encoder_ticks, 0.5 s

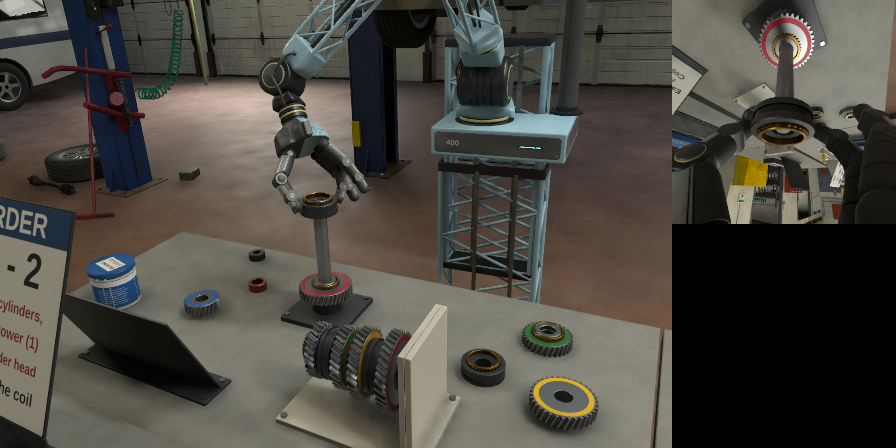R joints -2 37 -44 110 -110 -66 -43, 679 -203 1198, 35 44 -82, -78 62 0, 73, tips 0 -51 176, 30 94 176, 0 46 178, -30 95 176. Torso joints 695. Base. Camera 1664 372 1628, -81 -44 -40, -45 89 -7
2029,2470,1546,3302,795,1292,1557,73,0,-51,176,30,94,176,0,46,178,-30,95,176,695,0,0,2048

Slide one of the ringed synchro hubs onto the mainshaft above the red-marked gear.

2051,2516,1576,3310,840,1312,1505,59,0,-18,169,30,94,176,0,-1,163,-30,95,177,695,0,0,2048
